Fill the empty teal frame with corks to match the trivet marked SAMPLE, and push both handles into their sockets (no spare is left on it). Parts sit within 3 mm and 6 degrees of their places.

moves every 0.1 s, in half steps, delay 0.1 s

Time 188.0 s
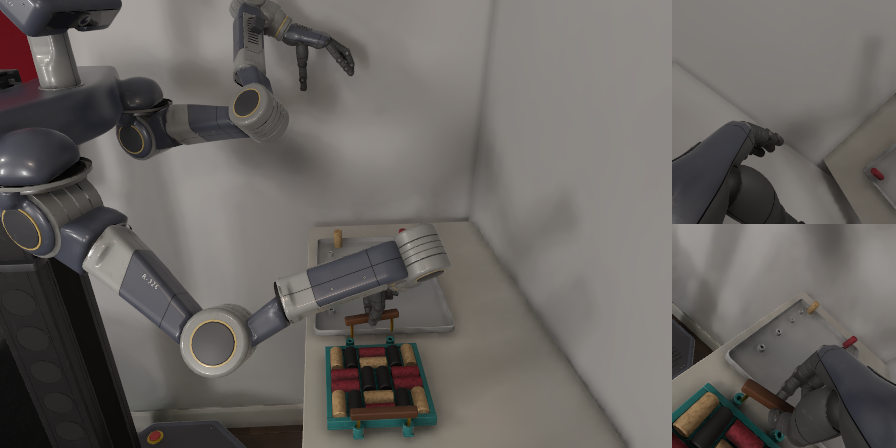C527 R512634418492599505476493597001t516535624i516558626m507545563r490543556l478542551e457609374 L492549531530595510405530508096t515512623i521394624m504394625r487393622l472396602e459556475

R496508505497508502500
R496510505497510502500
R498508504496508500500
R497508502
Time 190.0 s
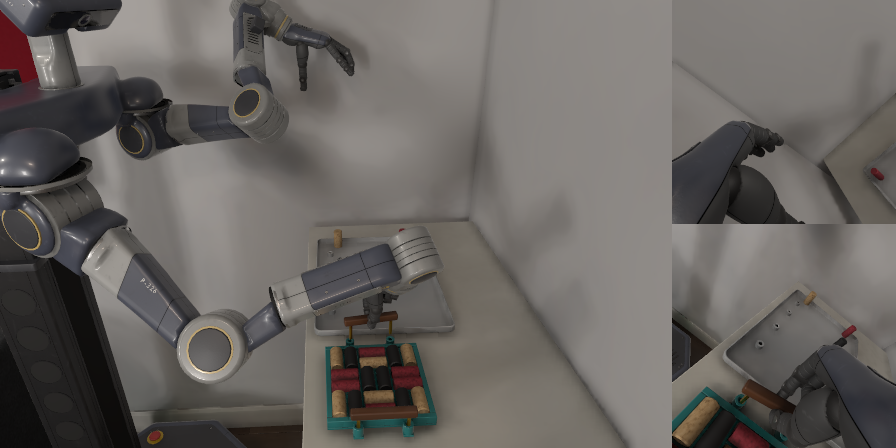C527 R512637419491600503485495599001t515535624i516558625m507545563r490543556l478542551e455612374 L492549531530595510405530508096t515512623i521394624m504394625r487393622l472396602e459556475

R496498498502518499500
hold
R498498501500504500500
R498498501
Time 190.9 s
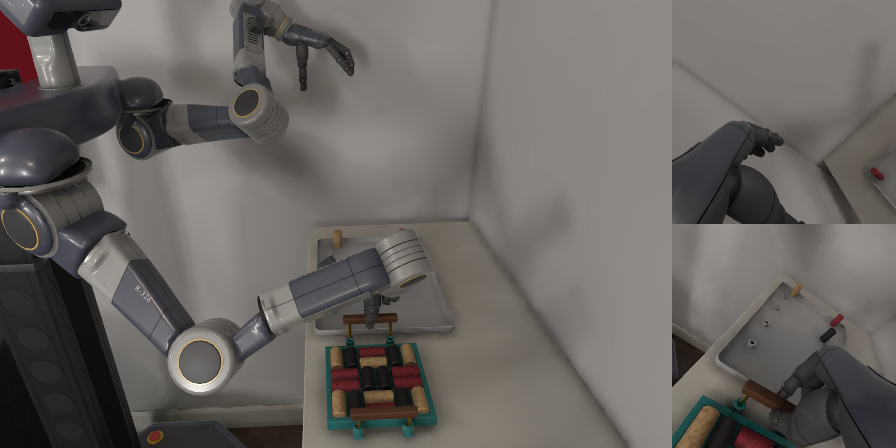C527 R512637419491599505497495600001t515535624i516558625m507545563r490543556l478542551e452615373 L492549531530595510405530508096t515512623i521394624m504394625r487393622l472396602e459556475

R498510501
R498510501
R498510501
R498510501
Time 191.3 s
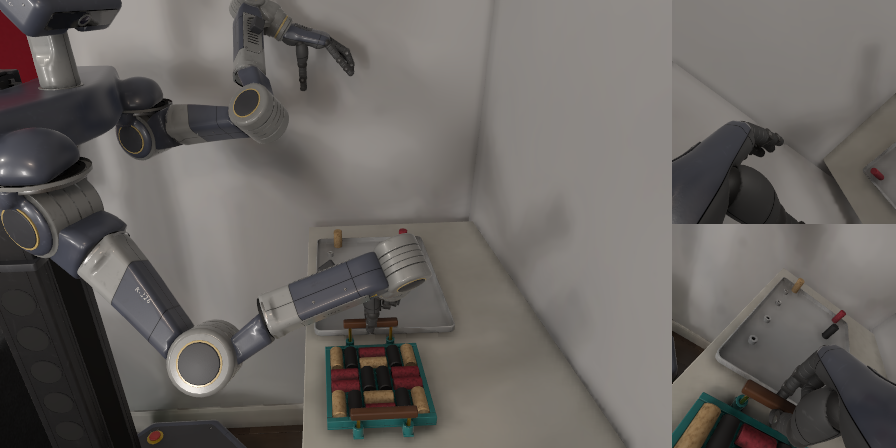C527 R512639419491600504498496600001t515535624i516558625m507545563r490543556l478542551e451616373 L492549531530595510405530508096t515512623i521394624m504394625r487393622l472396602e459556475

R498510501
R497510499
R496508500
R497506499
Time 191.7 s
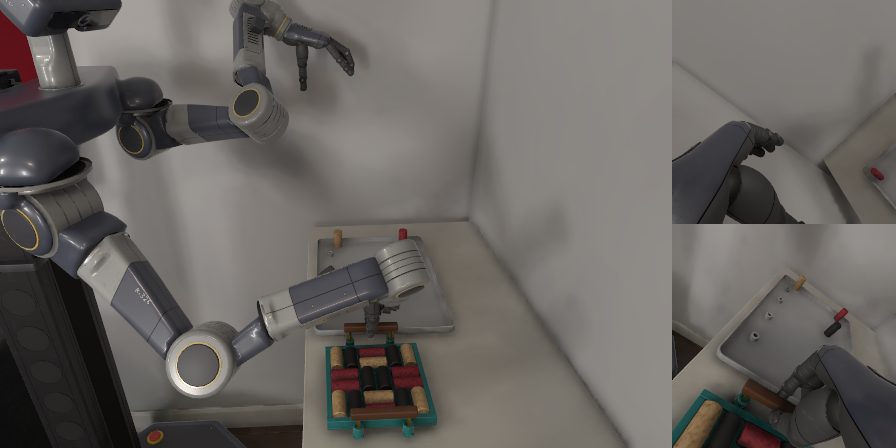C527 R512642419491600504498496600001t515535624i516558625m507545563r490543556l478542551e450617373 L492549531530595510405530508096t515512623i521394624m504394625r487393622l472396602e459556475

R498504501
R498504501
hold
hold
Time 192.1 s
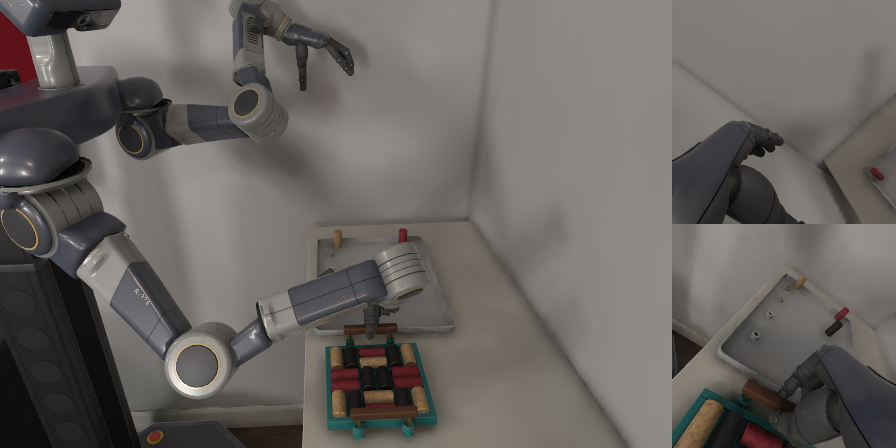C527 R512642419492600504498496600001t515535624i516558625m507545563r490543556l478542551e450617373 L492549531531595510405530508096t515512623i521394624m504394625r487393622l472396602e459556475

R497502499500500500500t501510497i502488496
R497500499t499500500i500499500
Rt500499500i500501500
R498500501t500498500i499503500
Rt500497500i499504500
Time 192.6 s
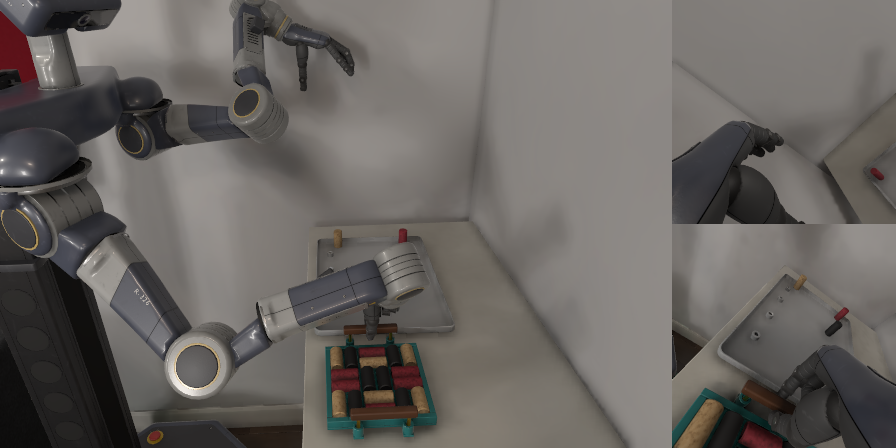C527 R512642419492600504498496600004t515533624i516560626m507545563r490543556l478542551e450617373 L492549531530595510405530508096t515512623i521394624m504394625r487393622l472396602e459556475

Rt500493500i499507500m500500502r500499502l500499501
Rm500497504r500500504l501497503
Rt500496500m500499507r500499504l501498505
Rm500500504r500497504l500499503
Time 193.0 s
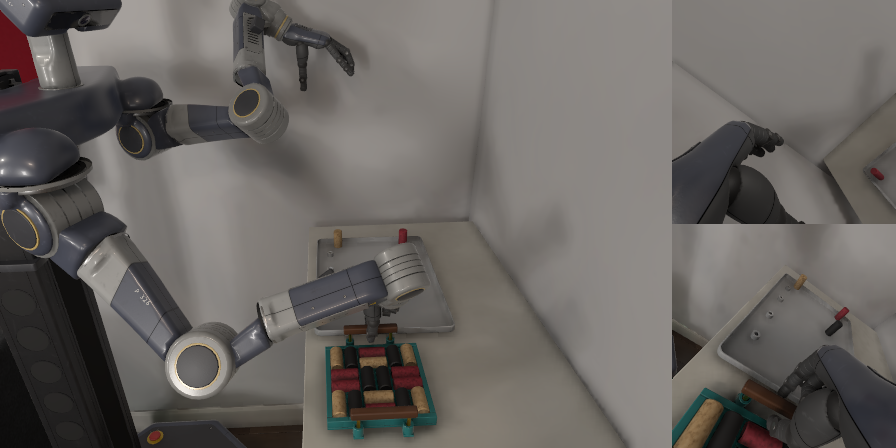C527 R512643419491600504498496600013t515527624i515567626m507543566r490542559l479539553e450617373 L492549531530595510405530508096t515512623i521394624m504394625r487393622l472396602e459556475

Rm500500503r500497504l500500502
Rm499500502r500499505l500501503
hold
R497492499m500500502l500500503
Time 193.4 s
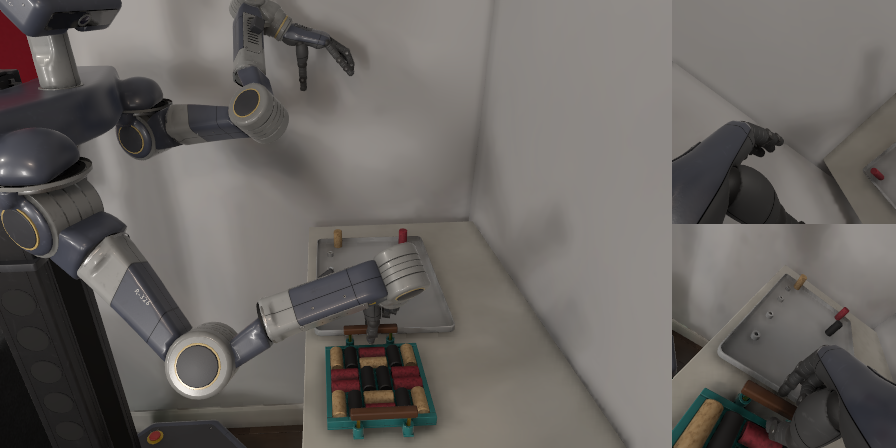C527 R512643419491600504498496600014t515526624i515568626m506543570r490540565l478540557e450617373 L492549531530595510405530508096t515512623i521394624m504394625r487393622l472396602e459556475

R497476499m500500502
R498456501t500494500i500505499m500500502
R497434502t500491500i500509499m500500502l501500501
R491418501i500508500m500500502
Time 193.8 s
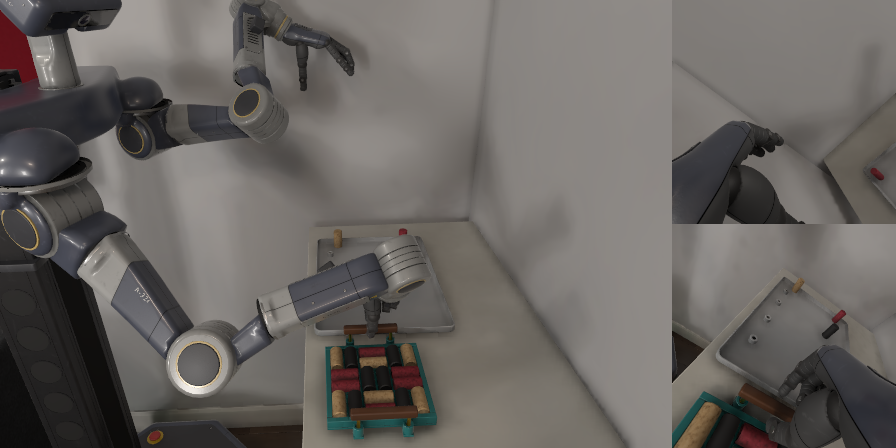C527 R512638419491600504498496600016t515525624i515569626m506543572r490540566l478539559e452615373 L492549531530595510405530508096t515512623i521394624m504394625r487393622l472396602e459556475

R479412500m500501502e515466482
R468420500e507462464
R459440497e497470455
R459462497e490480459
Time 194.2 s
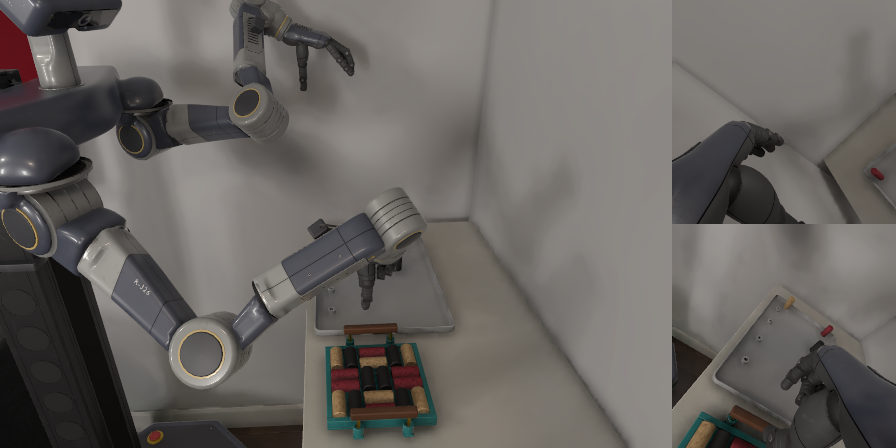C527 R508620419492600504498496600028t514517624i515577626m506544574r490540566l479539560e454608369 L492549531530595510405530508096t515512623i521394624m504394625r487393622l472396602e459556475

R471482498e491488473
R485496502e495494487
R494500501
hold
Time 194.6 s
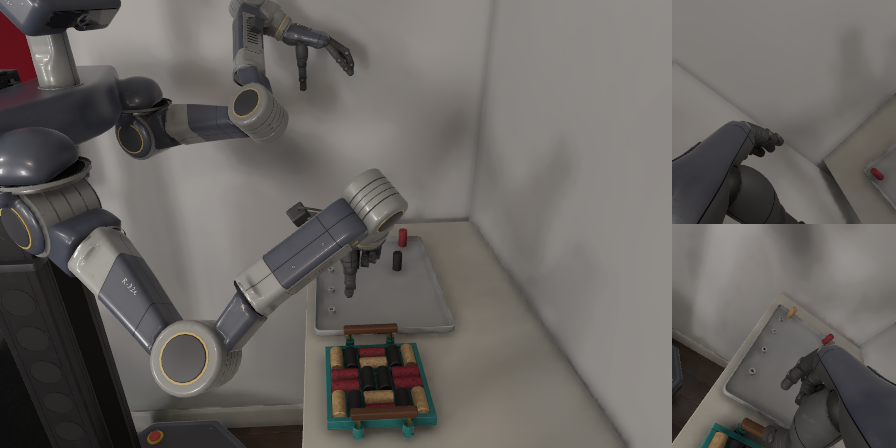C527 R502615418492600504498496600028t514517624i515577626m506544574r490540566l479539560e452606362 L492549531530595510405530508096t515512623i521394624m504394625r487393622l472396602e459556475

hold
hold
hold
hold
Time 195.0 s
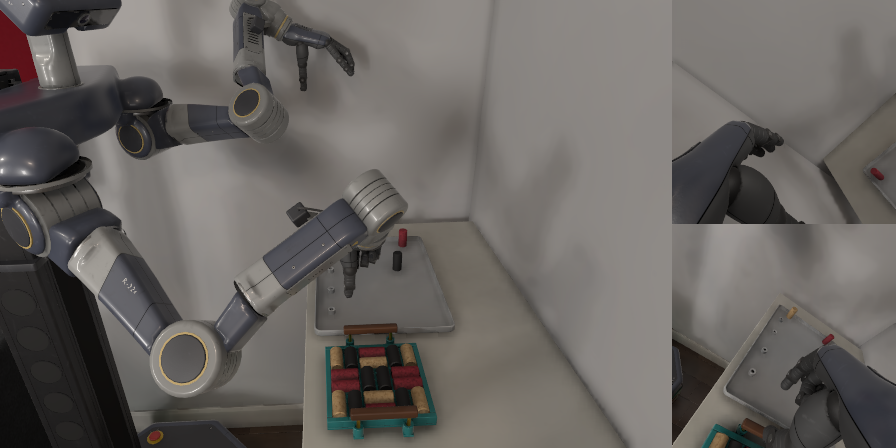C527 R502615418491600504498496600028t514517624i515577626m506544574r490540566l479539560e452606362 L492549531530595510405530508096t515512623i521394624m504394625r487393622l472396602e459556475

hold
hold
hold
R493498492
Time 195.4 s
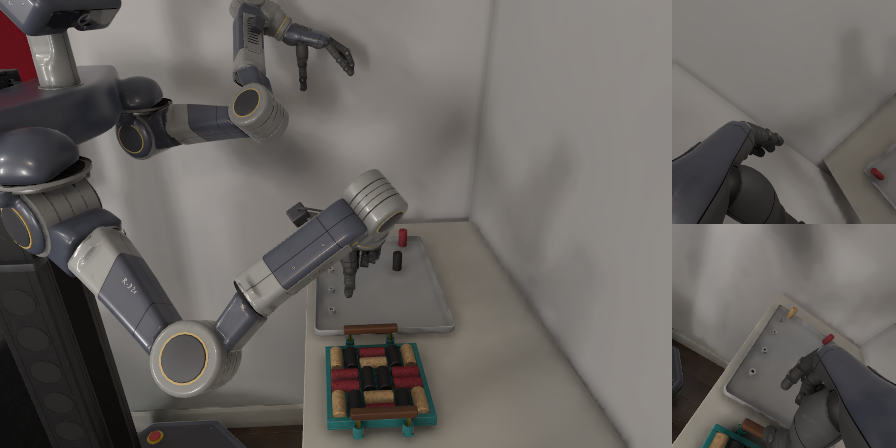C527 R502615418491600504498496600028t514517624i515577626m506544574r490540566l479539560e452606362 L492549531530595510405530508096t515512623i521394624m504394625r487393622l472396602e459556475

R485498479e488494475
R470498448e468488445
R456498417e446480420
R445498398e427470408
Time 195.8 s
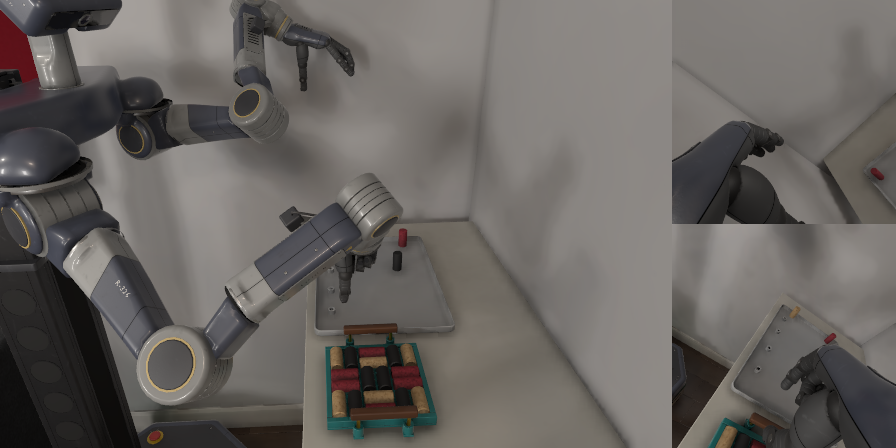C527 R499615413492600504498496600028t514517624i515577626m506544574r490540566l479539560e448605356 L492549532530595510405530508096t515512623i521394624m504394625r487393622l472396602e459556475

R441500391e416458408
R444500396e417456421
R450498411e427464443
R466498441e450476467
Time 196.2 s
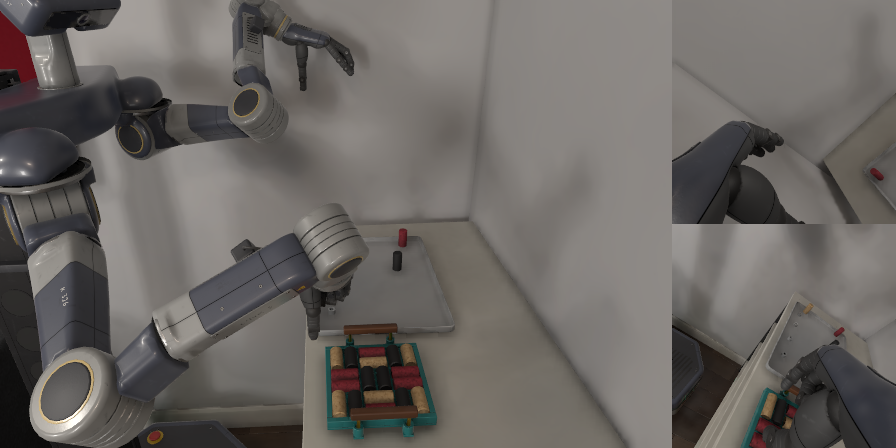C527 R487615389492600504498495600028t514517624i515577626m506544574r490540566l479539560e430597336 L492549531530595510405530508096t515512623i521394624m504394625r487393622l472396602e459556475

R483498471e476482484
R494498490e493486492
Re499496498
hold
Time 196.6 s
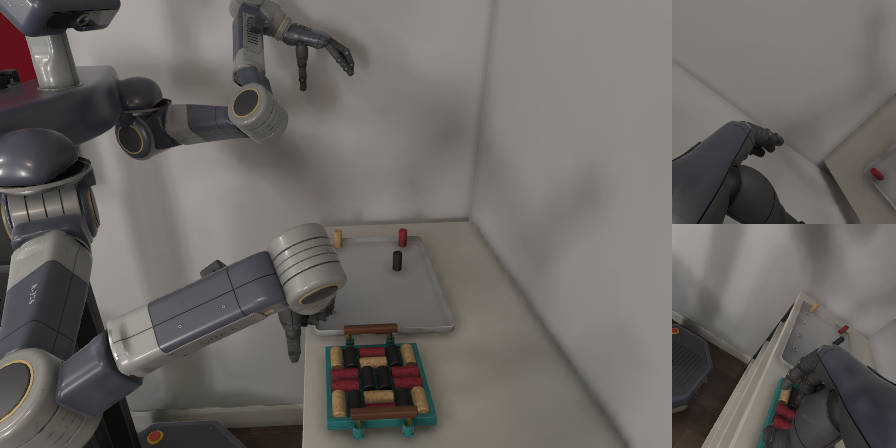C527 R482615380492600504498495600028t514517624i515577626m506544574r490540566l479539560e423593331 L492549531530595510405530508096t515512623i521394624m504394625r487393622l472396602e459556475

hold
R497498502
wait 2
R498498504
hold
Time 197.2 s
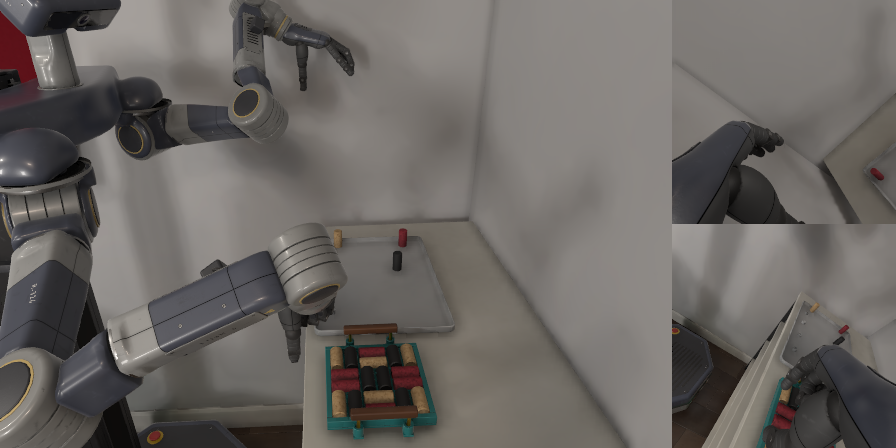C527 R482615380491600504498496600028t514517624i515577626m506544574r490540566l479539560e423593331 L492549531530595510405530508096t515512623i521394624m504394625r487393622l472396602e459556475

hold
hold
hold
hold
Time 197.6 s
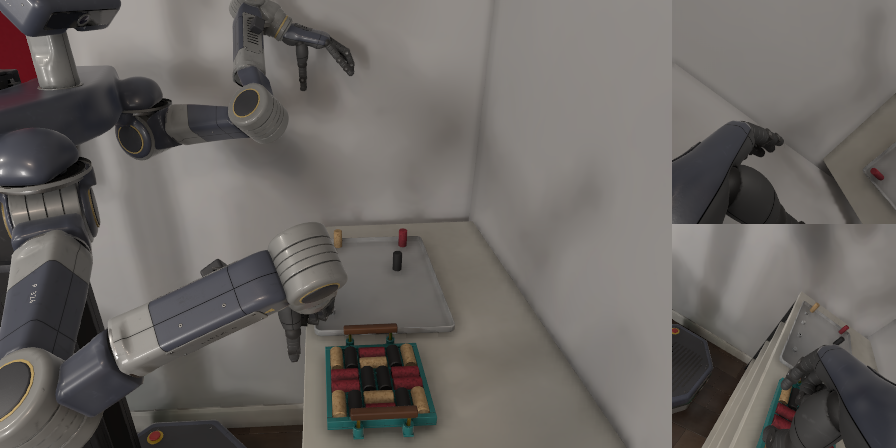C527 R482615381491600504498496600028t514517624i515577626m506544574r490540566l479539560e423593331 L492549531530595510405530508096t515512623i521394624m504394625r487393622l472396602e459556475

hold
hold
hold
hold
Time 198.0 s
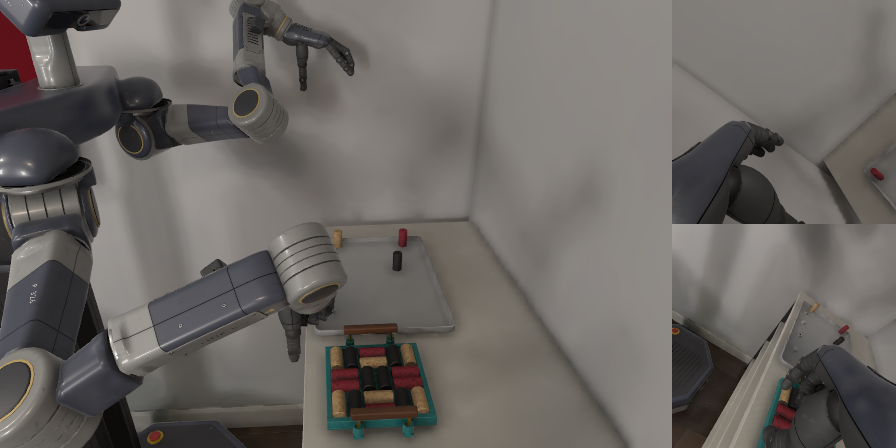C527 R482615381491600504498496600028t514517624i515577626m506544574r490540566l479539560e423593331 L492549531530595510405530508096t515512623i521394624m504394625r487393622l472396602e459556475

done
